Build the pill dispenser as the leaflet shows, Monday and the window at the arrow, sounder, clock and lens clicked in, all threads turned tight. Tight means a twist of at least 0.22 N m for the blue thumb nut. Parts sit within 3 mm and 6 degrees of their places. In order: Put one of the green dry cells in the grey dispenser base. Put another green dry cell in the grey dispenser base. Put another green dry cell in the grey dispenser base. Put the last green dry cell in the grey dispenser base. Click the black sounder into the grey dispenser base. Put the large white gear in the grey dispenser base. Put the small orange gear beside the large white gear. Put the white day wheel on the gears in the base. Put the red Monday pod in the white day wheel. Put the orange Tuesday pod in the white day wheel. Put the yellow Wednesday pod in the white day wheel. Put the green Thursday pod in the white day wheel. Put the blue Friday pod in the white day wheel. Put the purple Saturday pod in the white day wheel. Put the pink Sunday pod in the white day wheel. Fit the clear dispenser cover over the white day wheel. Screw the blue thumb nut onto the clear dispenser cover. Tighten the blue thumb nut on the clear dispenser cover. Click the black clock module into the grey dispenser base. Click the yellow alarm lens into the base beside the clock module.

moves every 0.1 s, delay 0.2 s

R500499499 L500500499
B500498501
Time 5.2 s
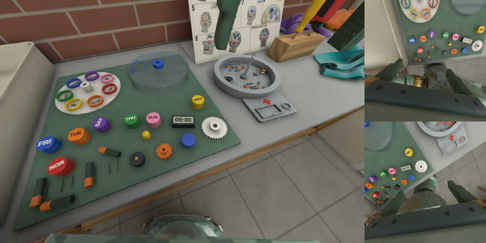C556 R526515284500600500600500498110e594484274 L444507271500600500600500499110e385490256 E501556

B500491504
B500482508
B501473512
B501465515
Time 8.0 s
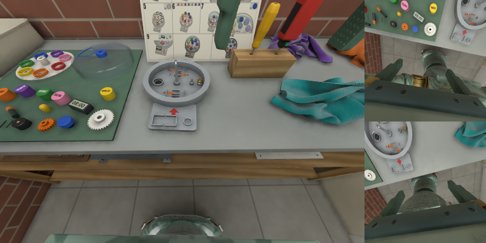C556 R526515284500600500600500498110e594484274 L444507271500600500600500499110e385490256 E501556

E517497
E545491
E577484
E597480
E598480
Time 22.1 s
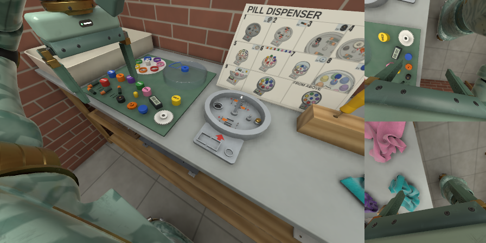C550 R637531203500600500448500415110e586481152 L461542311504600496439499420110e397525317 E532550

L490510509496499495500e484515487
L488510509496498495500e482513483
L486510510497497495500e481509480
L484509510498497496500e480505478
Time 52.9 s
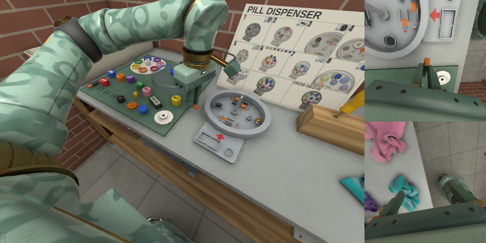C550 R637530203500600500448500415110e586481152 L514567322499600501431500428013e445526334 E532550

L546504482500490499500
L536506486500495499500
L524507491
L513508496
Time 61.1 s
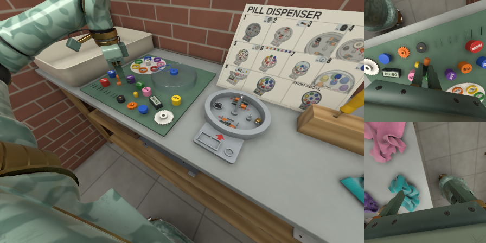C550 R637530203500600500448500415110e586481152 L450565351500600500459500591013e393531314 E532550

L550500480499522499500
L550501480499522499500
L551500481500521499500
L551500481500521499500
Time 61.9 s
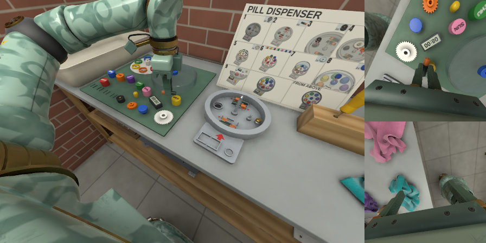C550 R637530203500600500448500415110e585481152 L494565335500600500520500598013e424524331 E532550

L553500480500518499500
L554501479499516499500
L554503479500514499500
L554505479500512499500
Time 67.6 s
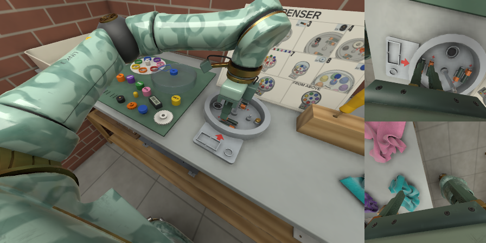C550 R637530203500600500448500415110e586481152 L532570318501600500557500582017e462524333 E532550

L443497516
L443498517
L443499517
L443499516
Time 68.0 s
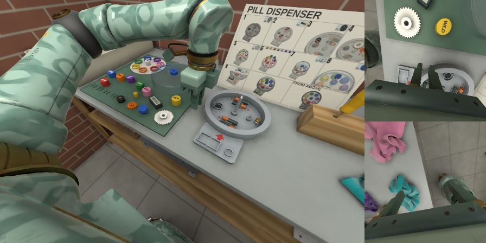C550 R637530203500600500448500415110e586482152 L506568325501600500557500582017e431523333 E532550

L442499516
L442498517
L443499517
L443500517
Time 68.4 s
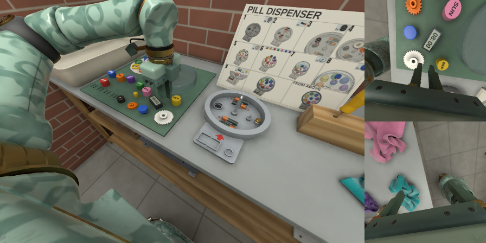C550 R637530203500600500448500415110e586482152 L481567332501600500557500582017e407525324 E532550

L443500516
L444501516
L448504515
L458506512
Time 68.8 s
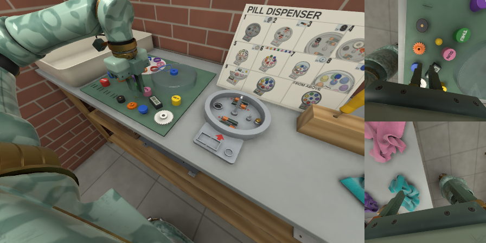C550 R637531203500600500448500415110e586482152 L457567339501600500557500582017e390531311 E532550

L470507509
L482507506
L491507503500500500500
hold
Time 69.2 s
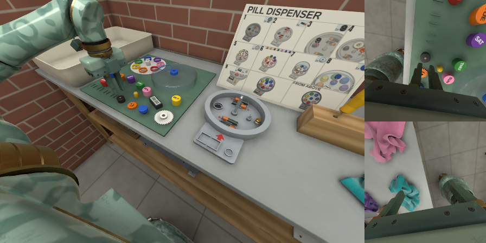C550 R637531203500600500448500415110e586482152 L440570344500600500557500582017e384535304 E532550

L499501500
hold
hold
L500500500500500500527
hold
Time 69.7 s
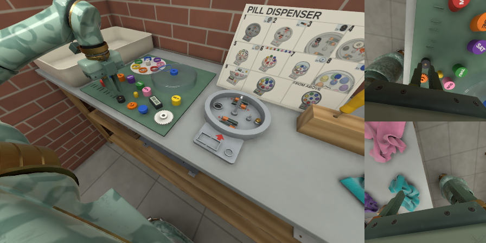C550 R637531203500600500448500415110e586481152 L439571344501600500557500582017e383535303 E532550

hold
hold
L500504499
L502513499
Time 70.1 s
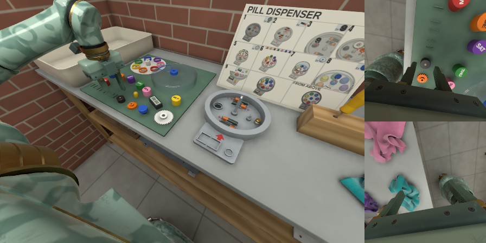C550 R637531203500600500448500415110e586481152 L439572344500600500557500582044e383535303 E532550

L502517499
L501514499
L499509500
hold
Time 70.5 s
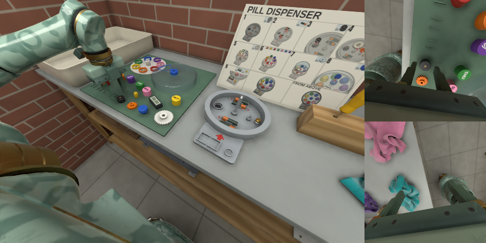C550 R637531203500600500448500415110e586481152 L440577344500600499557500582044e383536303 E532550

hold
hold
L500499499500500500460
L500499499500500500460
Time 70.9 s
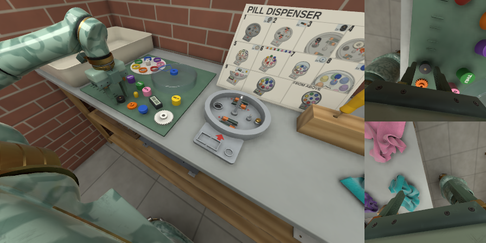C550 R637531203500600500448500415110e586482152 L440579344501600500557500582044e382536302 E532550

L500500500500500500471
L500500500
L503494499
L508483499
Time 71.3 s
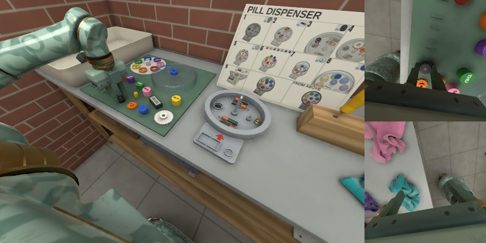C550 R637531203500600500448500415110e586482152 L440579344501600499557500582028e382536302 E532550

L520477498
L538479496
L551484495
L555489495500500500500
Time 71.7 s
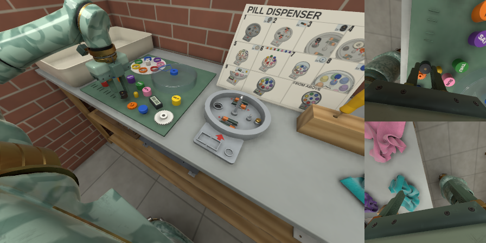C550 R637530203500600500448500415110e586482152 L449571344500600500557500582028e388532309 E532550

L556493495e539484530
L557496495e544485528
L558497495
L558498494
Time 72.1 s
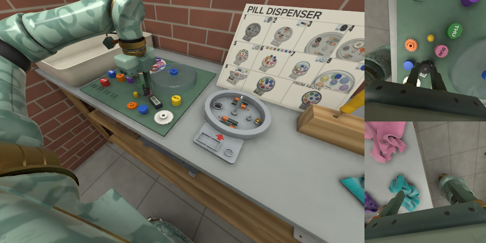C550 R637530203500600500448500415110e586481152 L473567342500600499557501582028e406525323 E532550

L557498494
L557499495
L558499495
L558500495
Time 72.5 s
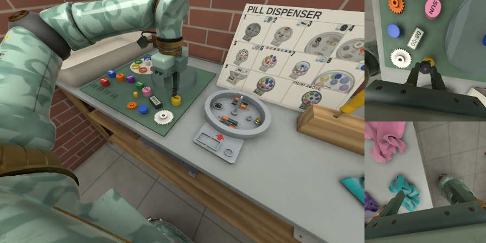C550 R637530203500600500448500415110e586481152 L498566340500600499557501582028e428522332 E532550

L556501495
L554502495
L547504496
L536506497
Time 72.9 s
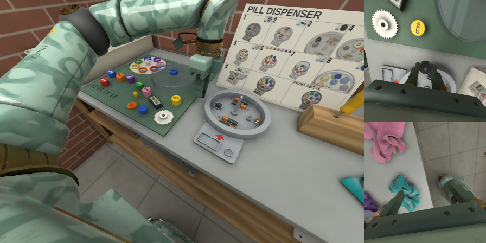C550 R637530203500600500448500415110e586481152 L523567338500600499557501582028e452521333 E532550

L522507498
L511507499
L505506500
hold
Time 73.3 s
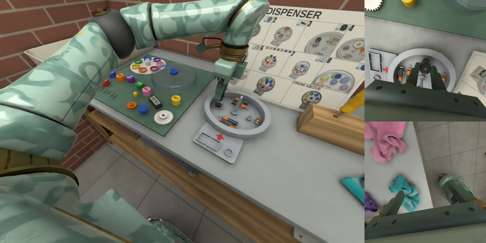C550 R637530203500600500448500415110e585481152 L534569337500600499557500582028e462522332 E532550

hold
hold
hold
L499506500
L499513500
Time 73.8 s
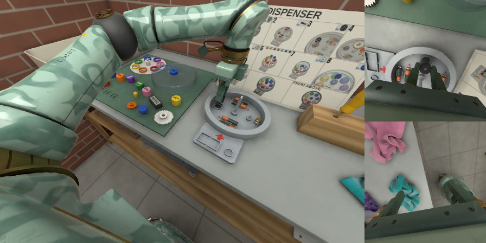C550 R637530203500600500448500415110e586481152 L535570337501600500557500582028e463523332 E532550

L499515500
L500512500
L500509500
L500507500
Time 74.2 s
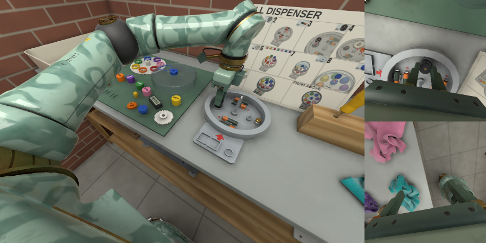C550 R637530203500600500448500415110e586481152 L534576337501600499557500582028e463526333 E532550

hold
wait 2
L499505500
L499507500
L499509500
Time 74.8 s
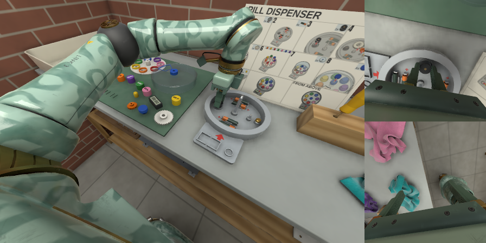C550 R637530203500600500448500415110e586481152 L535577337501600500557500582028e462527333 E532550

L499511500
hold
hold
hold
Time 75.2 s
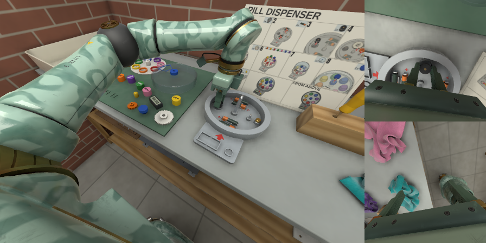C550 R637531203500600500448500415110e586482153 L535578338501600500557499582028e462527333 E532550

L499504499
L499499499
L499497499
hold
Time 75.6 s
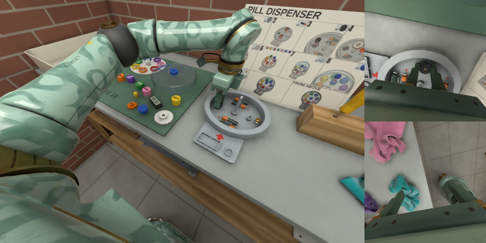C550 R637530203500600500448500415110e586481152 L534578337501600500557500582028e462527333 E532550

hold
hold
L500498499500500501511
hold
hold
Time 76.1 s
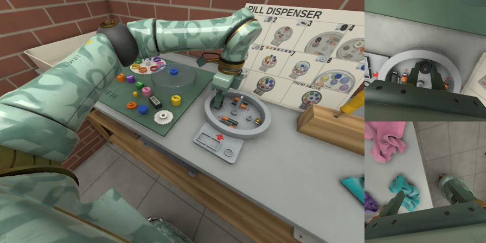C550 R637530203500600500448500415110e585481152 L534577337501600500557500582039e463527333 E532550

L499500500
L499498500
L497488499500501500500
L492478497500502500500
L475478492500507500500
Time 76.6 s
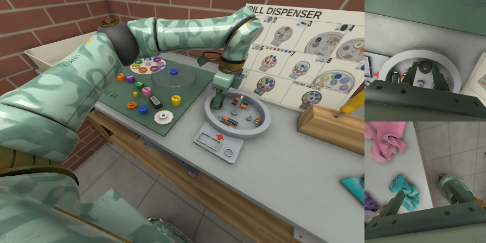C550 R637530203500600500448500415110e586481152 L534576337500600500557500582039e462525333 E532550

L459484487500513500500
L450490485500517500500
L449495484499520500500
L450497484499521501500
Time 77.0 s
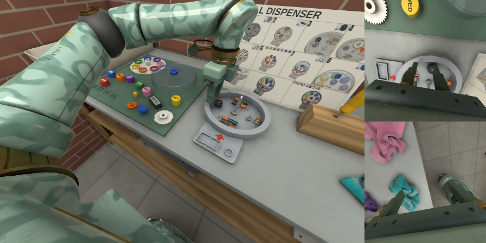C550 R637530203500600500448500415110e586481152 L522568333500600500568499574039e447521333 E532550

L450499484500521501500e453504495
L449501484499520501500
L451503485499517501500
L460505487499512501500
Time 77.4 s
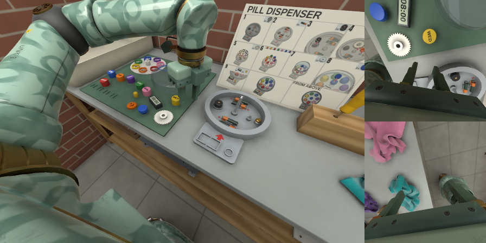C550 R637530203500600500448500415110e585481152 L500567326501600500587499549039e426522331 E532550

L471507490500507501500
L483508494500503501500
L491508497
hold
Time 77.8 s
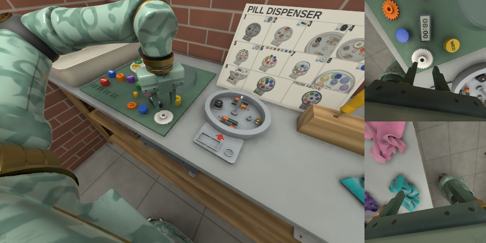C550 R637530203500600500448500415110e586481152 L485570321500600500594499535039e413524327 E532550

hold
hold
L501509501
L503518503
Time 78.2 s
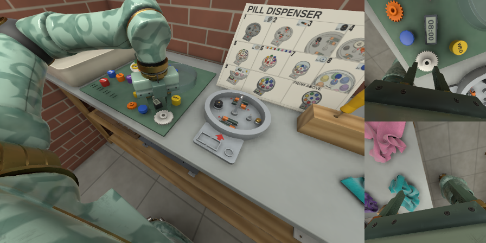C550 R637530203500600500448500415110e585481152 L484571321500600500594500535039e413525327 E532550

L502517502
L501511500
L499505499
hold
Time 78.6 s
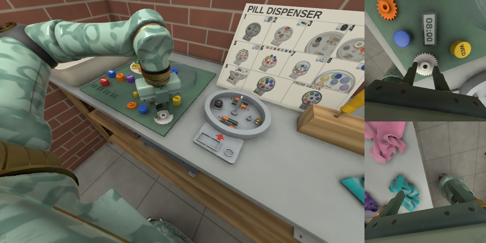C550 R637530203500600500448500415110e585481152 L484577321500600500594500535039e413527327 E532550

hold
hold
L500500500500500500461
hold
hold
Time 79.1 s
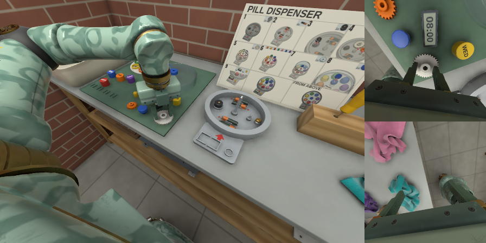C550 R637530203500600500448500415110e585481152 L484578321500600500594500535039e413528327 E532550

hold
L504493500
L512482500
L525475501
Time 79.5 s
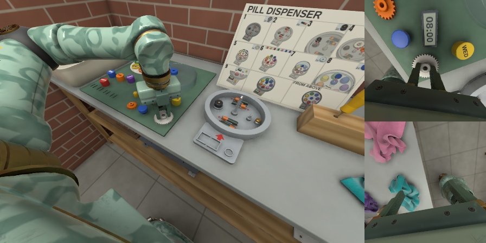C550 R637530203500600500448500415110e585481152 L484578321500600500594500535024e413528327 E532550

L542473503
L553473504
L557476505
L558478505
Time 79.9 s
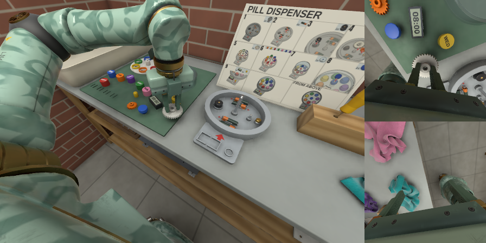C550 R637530203500600500448500415110e586481152 L499568323499600500594501535024e431520332 E532550

L559479504
L559481504
L558483505500500499500
L552487505
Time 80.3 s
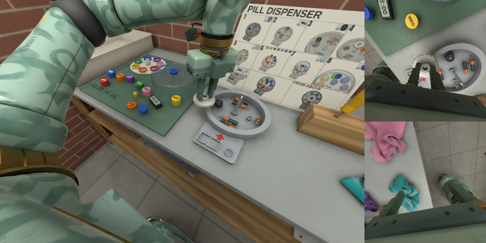C550 R637530203500600500448500415110e585481152 L524558325499600499594501535024e457513330 E532550

L542492504
L528498503
L515503502
L507504501
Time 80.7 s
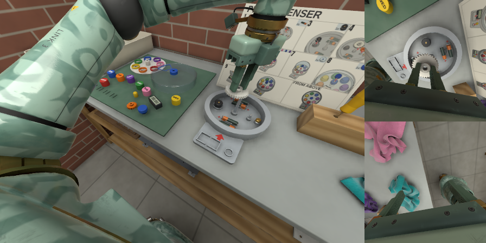C550 R637530203500600500448500415110e585481152 L544553327499600499594501535024e475510324 E532550

L502502501
hold
hold
hold
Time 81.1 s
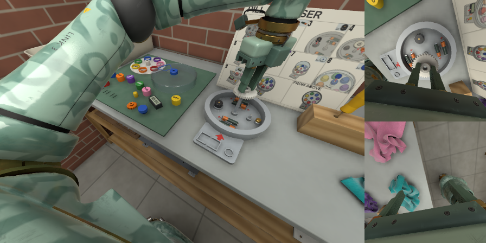C550 R637530203500600500448500415110e585481152 L548555328500600499594501535024e477510324 E532550

hold
L500505501
L500510502
L500511501
L500509500
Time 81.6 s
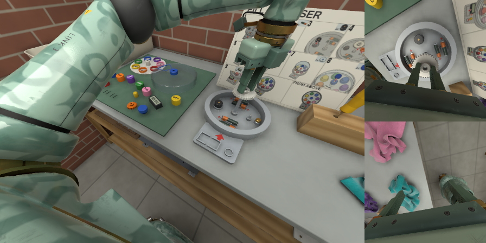C550 R637530203500600500448500415110e585481152 L548557328500600499594501535024e477512324 E532550

L499507500
L499506500
hold
hold
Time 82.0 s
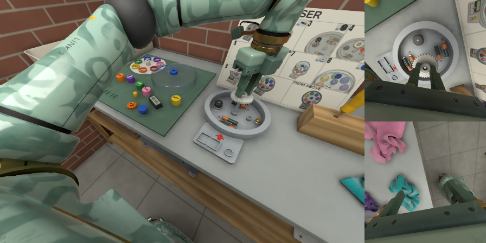C550 R637530203500600500448500415110e585481152 L548560328500600499594501535024e476514325 E532550

hold
L500512500
L500524500
L499529500
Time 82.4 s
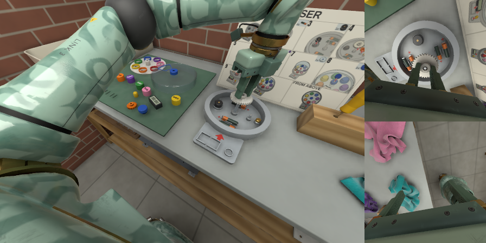C550 R637530203500600500448500415110e585481152 L548563329500600500594500535024e476515326 E532550

L499527500
L500520500
L500512500
L499505500
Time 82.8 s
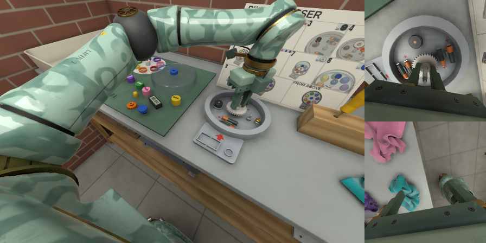C550 R637530203500600500448500415110e585481152 L548575328500600499594501535024e476522328 E532550

hold
hold
L500500500500500500510
L500500500500500500509
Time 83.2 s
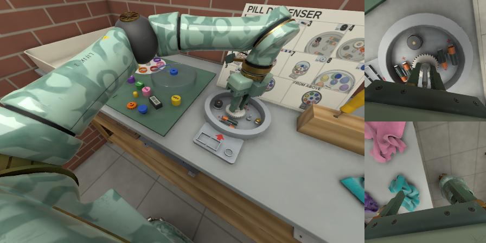C550 R637530203500600500448500415110e585481152 L548576328500600499594500535024e476523328 E532550

hold
hold
L499497499
L499487500
L500476500
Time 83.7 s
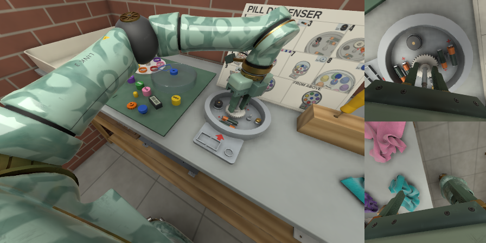C550 R637530203500600500448500415110e585481152 L548576328500600499594500535033e476523328 E532550

L500469499
L498467499
L491470500
L480476502
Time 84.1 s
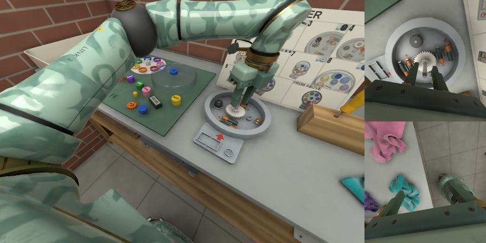C550 R637530203500600500448500415110e585481152 L548567328500600499594500535033e476518327 E532550

L463485504500498500500e466497511
L449493505500497500500e450503515
L442499505500496500500e444504513
L441501505500495500500e441504508
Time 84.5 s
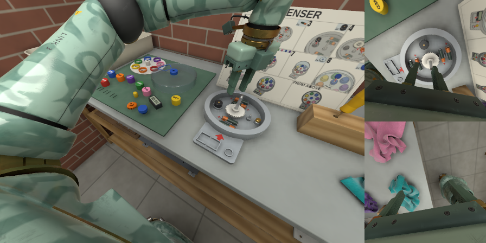C550 R637531203500600500448500415110e585482152 L536557330500600500593500537033e462513330 E532550

L441501505500494501500
L441501505499494501500
L441502505499495501500
L441502506500494501500
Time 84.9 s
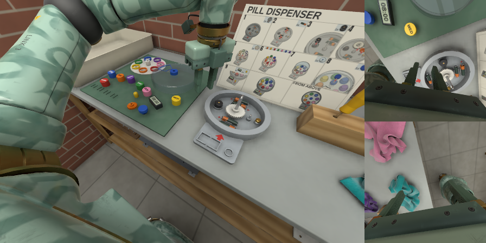C550 R637531203500600500448500415110e586482152 L511558332501600500590499544033e436515332 E532550

L441502505500494501500
L441502505500494501500
L442505505500495501500
L443508505499495501500
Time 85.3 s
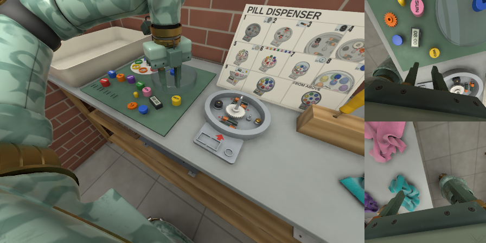C550 R637531203500600500448500415110e586482152 L485559334501600500586499551033e412519325 E532550

L445513505499496500500
L449518504500497501500
L463521503500498501500
L478521502
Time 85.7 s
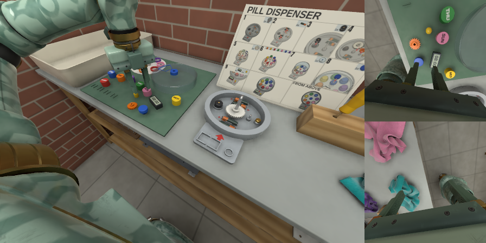C550 R637531203500600500448500415110e586482152 L461563336501600499582499557033e393527313 E532550

L490517501
L496511501
L498505500
hold
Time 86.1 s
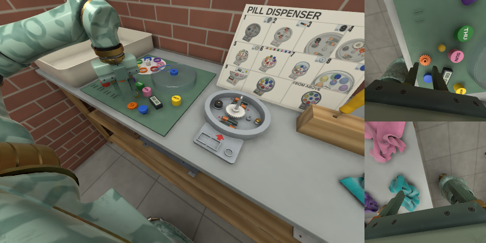C550 R637531203500600500448500415110e586482152 L453571336500600499582500557033e388532309 E532550

L500500500
hold
L500501500500500500496
L500509499
L500517499
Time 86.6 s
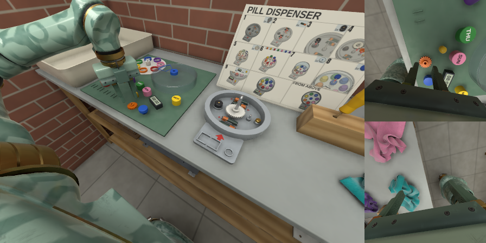C550 R637531203500600500448500415110e586482152 L453572337500600499582500558033e388532309 E532550

L499516500
L499511500
L500506499
hold
